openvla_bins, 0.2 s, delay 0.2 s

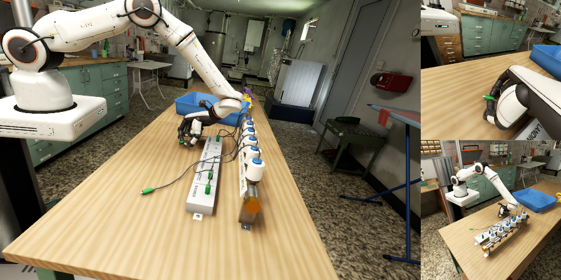R -123 19 912, -44 89 15, -57 -40 72, 1, tips 25 51 153, 26 82 155, 9 64 90, -15 60 80, -31 59 72. Base. Camera 421, 12 -90 -42

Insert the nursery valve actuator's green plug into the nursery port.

128 127 127 128 128 128 0 128 129 128 128 128 128 128 128 129 128 128 128 128 128 129 128 128 128
